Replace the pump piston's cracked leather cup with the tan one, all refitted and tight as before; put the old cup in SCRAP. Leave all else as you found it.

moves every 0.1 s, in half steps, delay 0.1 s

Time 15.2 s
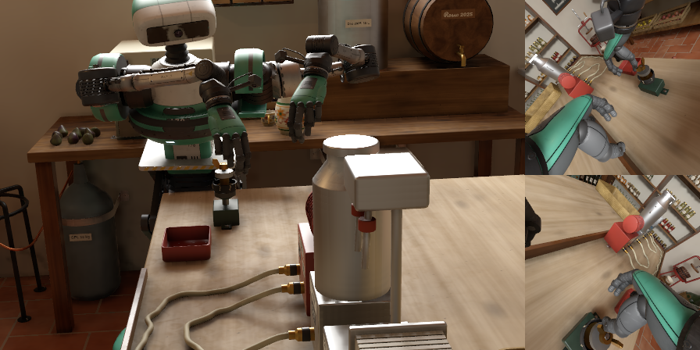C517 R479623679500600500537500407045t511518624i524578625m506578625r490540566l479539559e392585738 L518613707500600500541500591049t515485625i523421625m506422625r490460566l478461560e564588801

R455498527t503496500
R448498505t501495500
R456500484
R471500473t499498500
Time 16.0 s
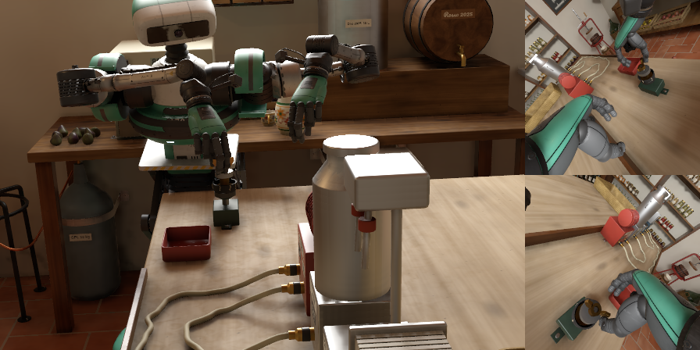C517 R467623680500600500536500407048t516515624i524578625m506578625r490540566l479539559e380585737 L518613707500600500541500591049t515485625i523421625m506422625r490460566l478461560e564588801

R509504535t499509500i500492500m500495500
R520506539t500505500i500495500m500495500
R516506528t500504500i500495500m500495500
Rt500504500i500496500m500495500
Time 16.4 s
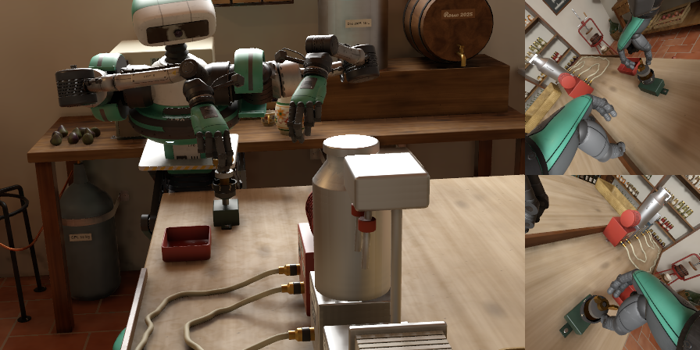C517 R469624686500600500536500407037t515521624i524572625m506574625r490540566l479539559e379585737 L518613707500600500541500591049t515485625i524421625m506422625r490460566l478461560e564588801

Rm500496500
Rt500505499m500497499
Rt501516496i499492498m500492497r500500498l500500498
Rt500504499i500498499m500498499r500501500l500499500
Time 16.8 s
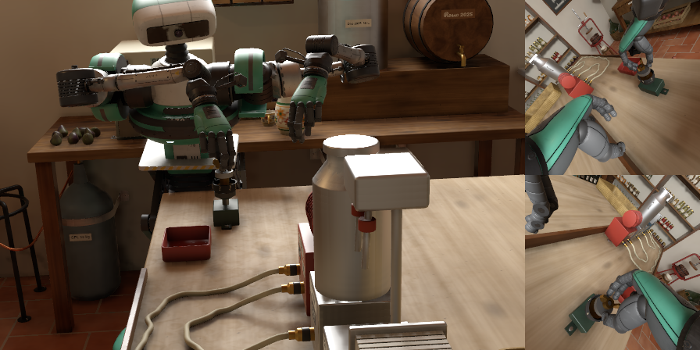C517 R470625687500600500536500407028t515525624i524568625m506569625r490540566l479539559e380585737 L518613707500600500541500591049t515485625i523421625m506422625r490460566l478461560e564588801

Rt500497501i500500501m500500501r500500501l500500501
Rt500494502i501499502m500499502
Rt500496501
Ri500494499m500496500
